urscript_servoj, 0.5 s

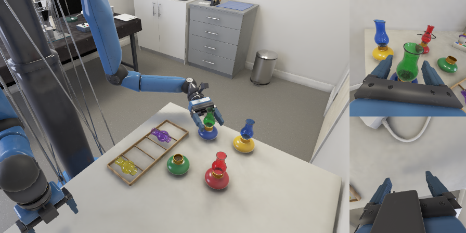R joints 7 -1 114 0 -113 -7, 415 -259 54, 0 0 -100, 0 -100 0, 94. L joints 40 -3 89 75 -67 93, 529 333 72, 86 -44 -26, -45 -89 0, 79. Torso joints 686. Base. Camera 839 -258 654, -50 59 -64, 76 65 0
servoj([0.1300, -0.0173, 1.9916, 0.0011, -1.9735, -0.1274]) # right
rq_move(0) # right
servoj([0.6949, -0.0490, 1.5611, 1.3108, -1.1610, 1.6187]) # left
rq_move(41) # left
set_torso([0.686])
set_base([0.000, 0.000, 0.0000])

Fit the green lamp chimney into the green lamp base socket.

servoj([0.6960, -0.0477, 1.5582, 1.3116, -1.1618, 1.6171]) # left
rq_move(173) # left
set_base([0.000, 0.000, -0.0002])
